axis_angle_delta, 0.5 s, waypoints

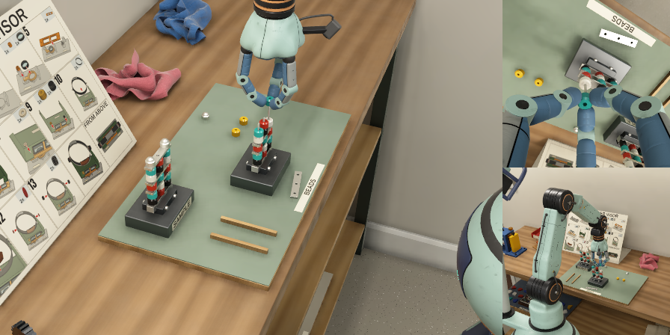R 415 -19 148, -1 0 -100, 3 100 0, 9, tips 0 -14 146, 11 6 146, -11 6 146. Base. Camera 112 955 815, 25 -74 -62, -94 -35 4

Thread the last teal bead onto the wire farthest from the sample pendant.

position: 0.0 0.0 -0.7; gripper: 0.0; thumb: 0.0 0.7 -0.3; index: -0.9 -0.5 -0.5; middle: 0.9 -0.6 -0.5
base: 0.0 0.0 0.0
